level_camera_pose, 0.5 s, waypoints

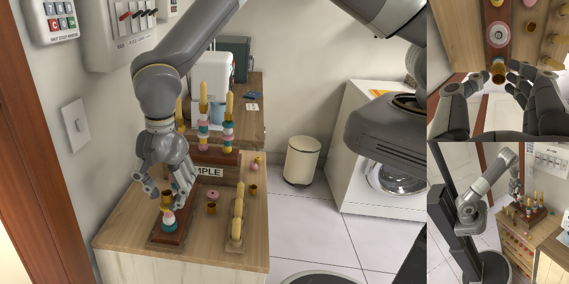R -106 420 502, 0 100 0, 98 0 -22, 36, tips 0 -30 176, 30 28 178, 0 29 178, -30 28 178. Base. Camera 564, 1 48 87, 100 -2 0
R473605375500600500598500478036t500500500i500500500m500500500r500500500 B500500500

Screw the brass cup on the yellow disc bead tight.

R473605375500600500598500478025t500505500i500495500m500495500r500495500
